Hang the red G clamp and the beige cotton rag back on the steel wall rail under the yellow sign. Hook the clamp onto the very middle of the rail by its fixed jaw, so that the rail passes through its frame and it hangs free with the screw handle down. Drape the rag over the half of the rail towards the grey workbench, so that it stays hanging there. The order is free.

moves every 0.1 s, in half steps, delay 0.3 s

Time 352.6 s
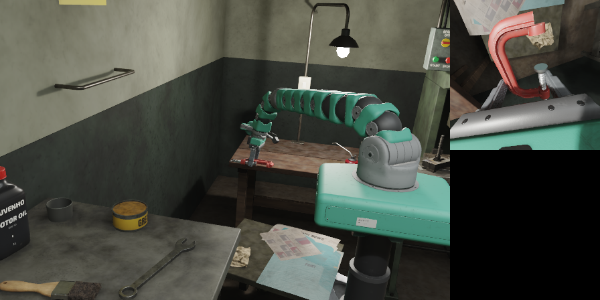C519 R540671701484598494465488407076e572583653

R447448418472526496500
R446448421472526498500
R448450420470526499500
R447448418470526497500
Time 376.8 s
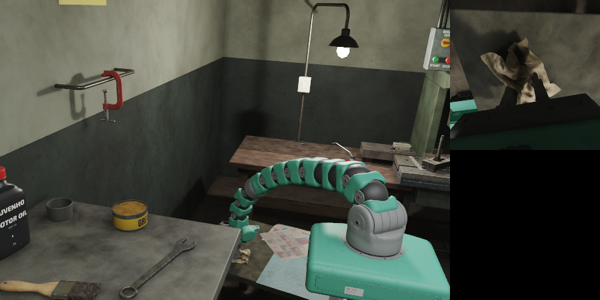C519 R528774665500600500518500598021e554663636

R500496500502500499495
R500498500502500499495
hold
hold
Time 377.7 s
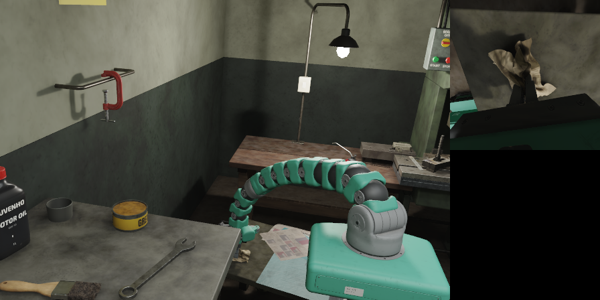C519 R528774665500600500518500598004e553662636

R498474501
R498486501
R500498500498500501540
R500498500500500500540
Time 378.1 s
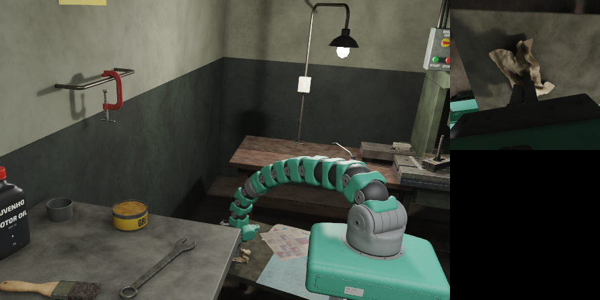C519 R528772665500600500518500598004e553660636

R499498498500500500540
R499498498500500500540
hold
hold
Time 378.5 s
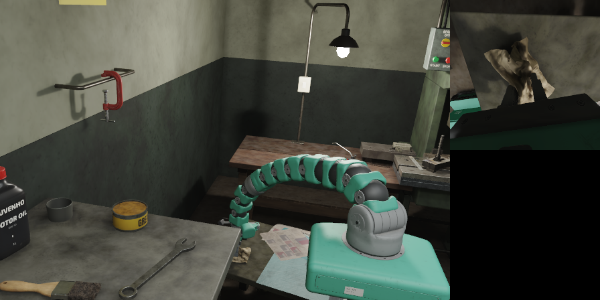C519 R528771665500600500518500598044e553659636

hold
hold
R500486500
R500464500
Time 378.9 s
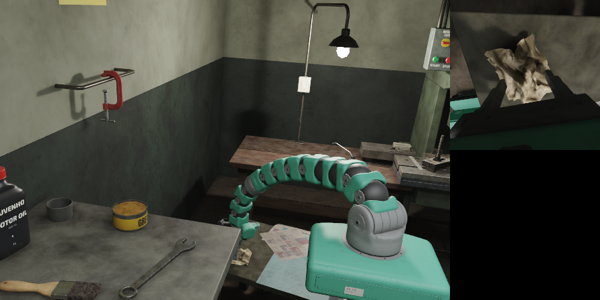C519 R528771665500600500518500598080e553659636

R498450494500500500493
R498446486
R495452477499500498474
R494468460
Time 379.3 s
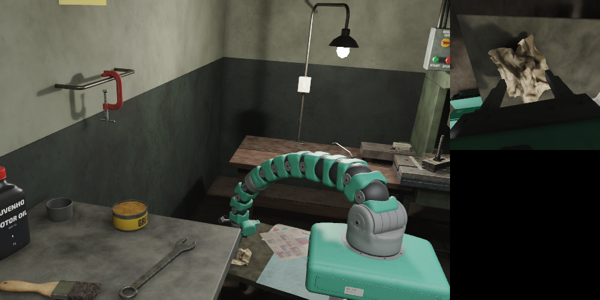C519 R528766665500600500518500598080e553655636

R493482452499500498484
R491486452
R494492462
R497494484
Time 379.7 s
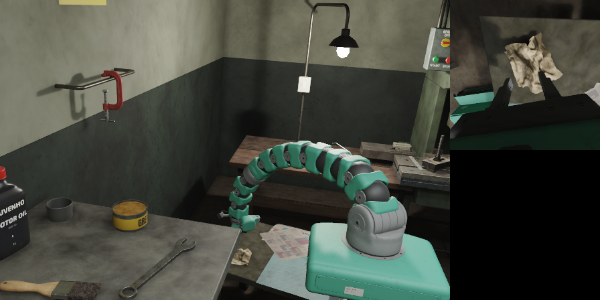C519 R526758658500600500518500598041e550644633

R499496498498500501500
hold
hold
R500518500500498500500
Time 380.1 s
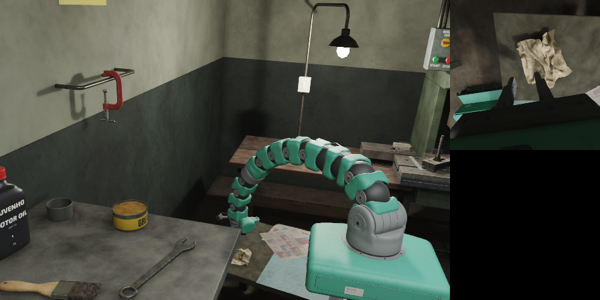C519 R525757652500600500518500598038e547640629

R501538497500496500500
R501548497500496500500
R501548497501496502500
R501540497
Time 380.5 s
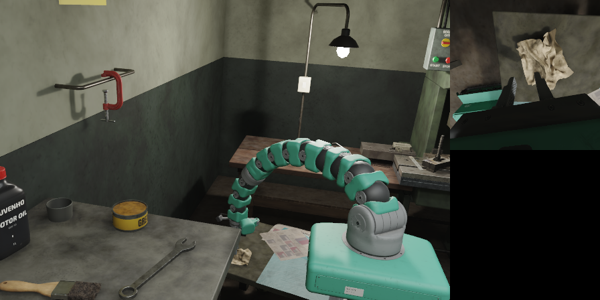C519 R525760652500600500517500599038e548642629

R502530499
R501526497
R499526498
R500514500
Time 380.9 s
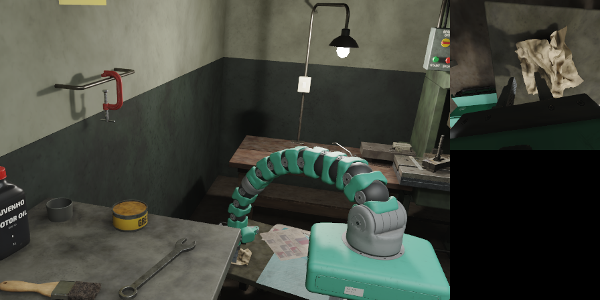C519 R526770652500600500514500599038e548652630

hold
hold
R498496501500500500462
hold
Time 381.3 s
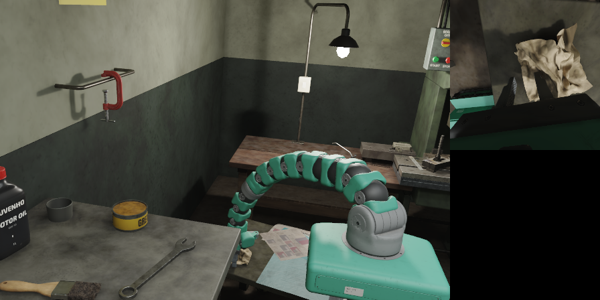C519 R526774652500600500514500599038e549657630

R500498500
hold
hold
hold
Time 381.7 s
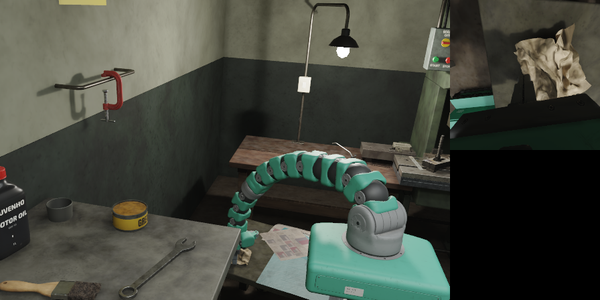C519 R526774652500600500514500599001e549657630

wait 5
R500498500502500499533
hold
R500498500500500500500
hold
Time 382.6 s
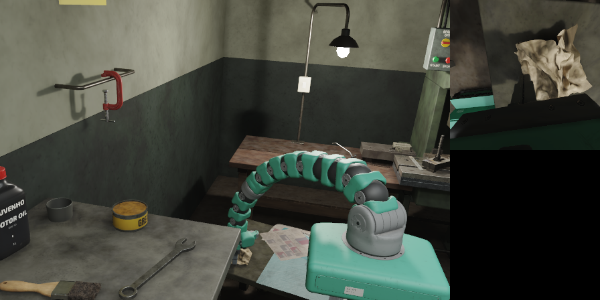C519 R526774652500600500514500599001e548657630

hold
hold
R500500500
R500502500
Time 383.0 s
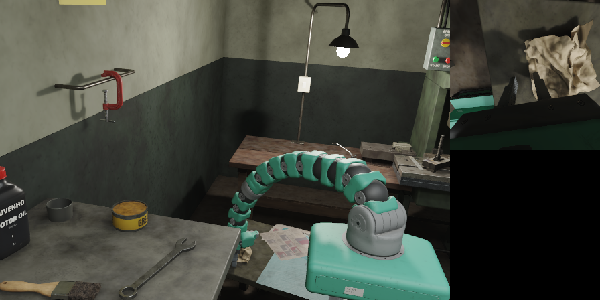C519 R526774652500600500514500599034e549657630

R499502498
R499500498
R500500500500500500466
hold
R499500498
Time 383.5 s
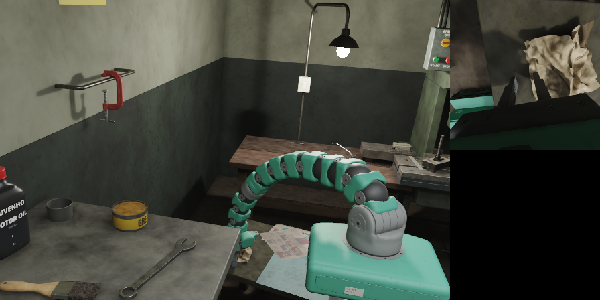C519 R526775652500600500514500599034e548657630

hold
hold
hold
hold
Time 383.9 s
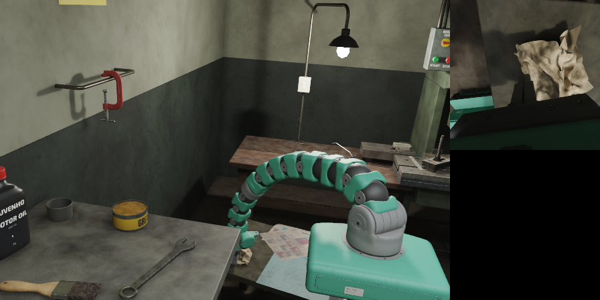C519 R526775652500600500514500599001e548657630

hold
R499498498
R499490498
R500480500e507486502
R500468500e507474502
R500458500e503464501
R499450498e500454500
R502442499e498444501
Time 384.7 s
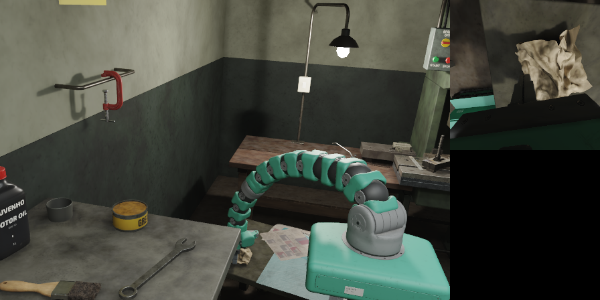C519 R526772652500600500515500599001e549654630

R500450500e500452500
R500458500e500462500
R499460498e500464500
R499462498e499466498
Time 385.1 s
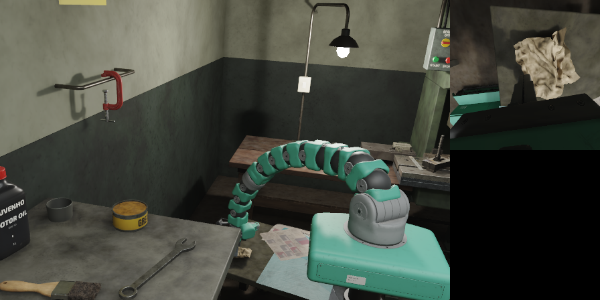C519 R526762652500600500514500599001e549645630

R500462500e500466500
R500456500e502460499
R500456500e500460500
R500452500e500456500
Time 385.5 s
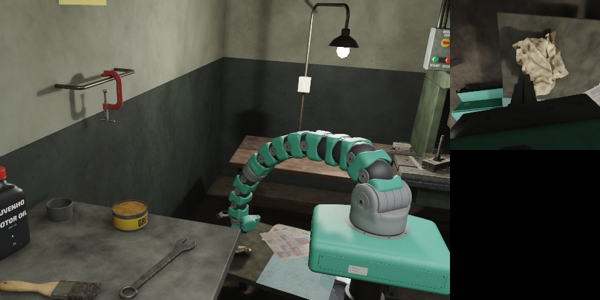C519 R526753652500600500514500599001e549634630

R500452500e500456500
R500452500e500458500
R500452500e500456500
R500452500e500456500
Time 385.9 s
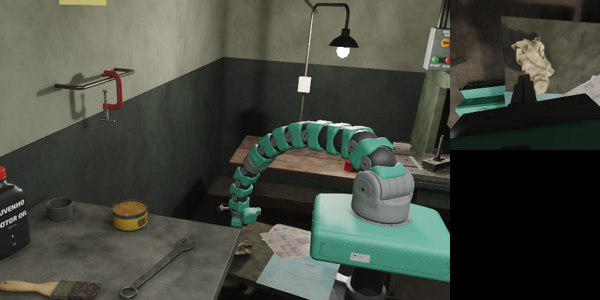C519 R526744652500600500514500599001e549627630

R499454498e499456498
R499456498e497458499
R500458500e500464500
R500468500e502472499
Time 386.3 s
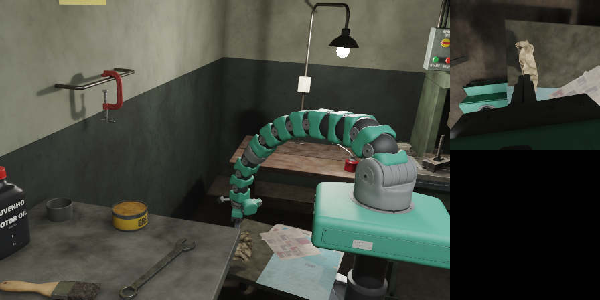C519 R526734652500600500514500599001e549617630

R499480498e502482499
R499490498
hold
hold
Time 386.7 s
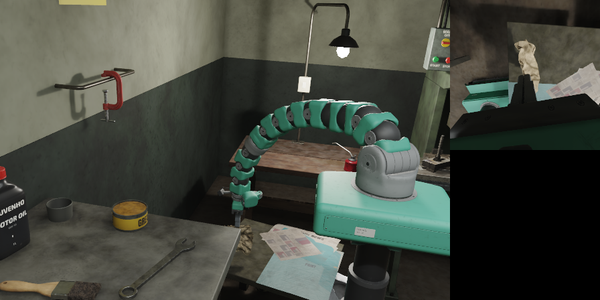C519 R526726652500600500514500599001e549609630

hold
hold
hold
hold
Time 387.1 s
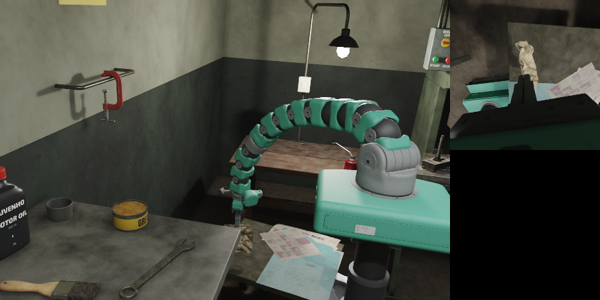C519 R526725652500600500514500599001e549608630

hold
hold
hold
hold
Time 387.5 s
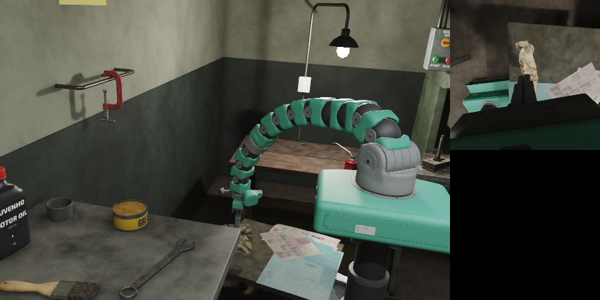C519 R526725652500600500514500599001e549608630

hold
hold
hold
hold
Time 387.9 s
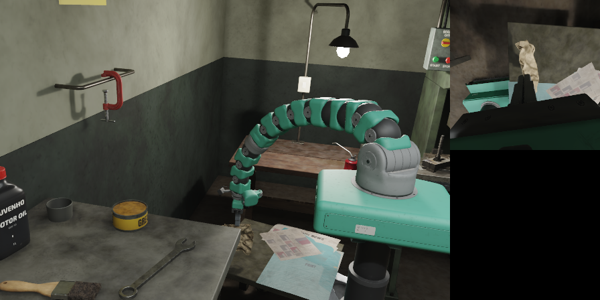C519 R526725652500600500514500599001e549608630

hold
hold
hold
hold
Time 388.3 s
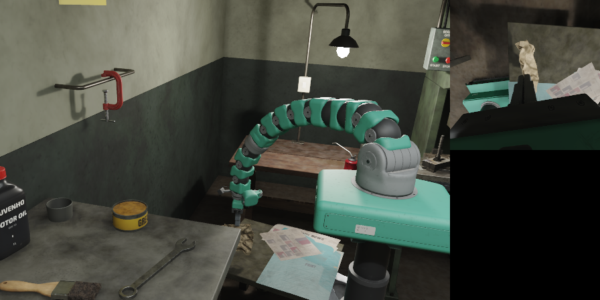C519 R526725652500600500514500599001e549608630

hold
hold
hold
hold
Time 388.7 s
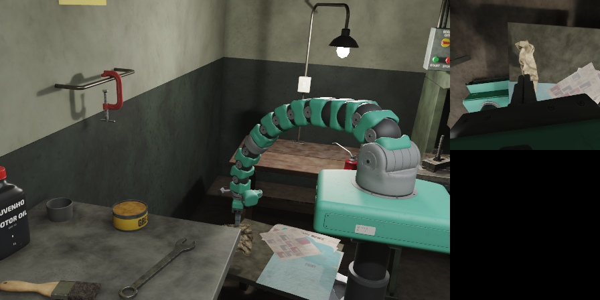C519 R526725652500600500514500599001e549608630

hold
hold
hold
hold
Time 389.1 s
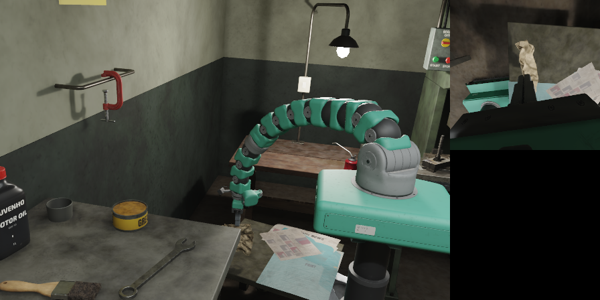C519 R526725652500600500514500599001e549608630

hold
R492482496503498501500
R484464490506494505500
R475442487510490505500
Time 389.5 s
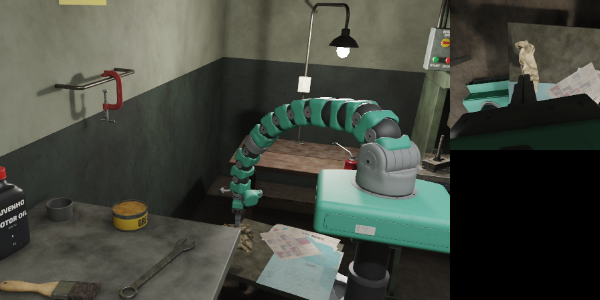C519 R526725652500600500514500599001e549608630

R469430482513488507500
R461412477515486508500
R463404474518484509500
R463396474518482509500
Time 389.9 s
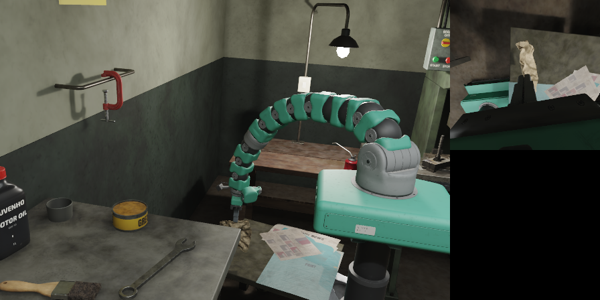C519 R523718650497600504510496599001e547600627

R467394475517482507500
R469396474517482507500
R468394472517482507500
R468394470517482507500
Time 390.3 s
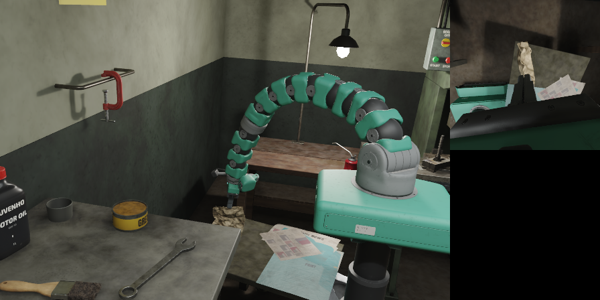C519 R515698645489598517499483599001e540579615

R470394470517482507500
R471394469517482507500
R468390472519482507500
R470392472519482507500
